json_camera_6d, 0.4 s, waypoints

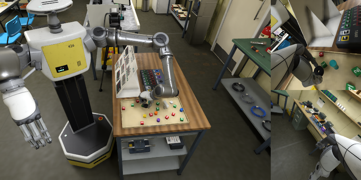R -314 124 547, -3 72 69, 57 58 -58, 104, tips 9 -10 133, 25 112 135, 7 113 135, -11 113 131. L 68 98 1120, -4 72 70, 81 43 -39, 20, tips 14 -22 134, 16 -68 136, 7 -48 67, -11 -46 61. Base. Camera 899, 3 -72 -69
{"right": {"position": [-0.314, 0.124, 0.547], "rotation": [0.823, -0.373, 0.429, 0.567, 0.581, -0.584], "gripper": 0.104, "thumb": [0.009, -0.010, 0.133], "index": [0.025, 0.112, 0.135], "middle": [0.007, 0.113, 0.135], "ring": [-0.011, 0.113, 0.131]}, "left": {"position": [0.068, 0.098, 1.120], "rotation": [0.579, -0.550, 0.602, 0.814, 0.428, -0.392], "gripper": 0.020, "thumb": [0.014, -0.022, 0.134], "index": [0.016, -0.068, 0.136], "middle": [0.007, -0.048, 0.067], "ring": [-0.011, -0.046, 0.061]}, "base": [0.000, 0.000, 0.000]}

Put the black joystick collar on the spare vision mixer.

{"right": {"position": [-0.314, 0.124, 0.548], "rotation": [0.823, -0.372, 0.429, 0.567, 0.581, -0.584], "gripper": 0.104, "thumb": [0.009, -0.010, 0.133], "index": [0.025, 0.112, 0.135], "middle": [0.007, 0.113, 0.135], "ring": [-0.011, 0.113, 0.131]}, "left": {"position": [0.132, -0.028, 1.164], "rotation": [0.390, -0.624, 0.677, 0.920, 0.299, -0.254], "gripper": 0.005, "thumb": [0.015, -0.035, 0.132], "index": [0.019, -0.056, 0.132], "middle": [0.007, -0.048, 0.067], "ring": [-0.011, -0.047, 0.061]}, "base": [0.000, 0.000, 0.000]}
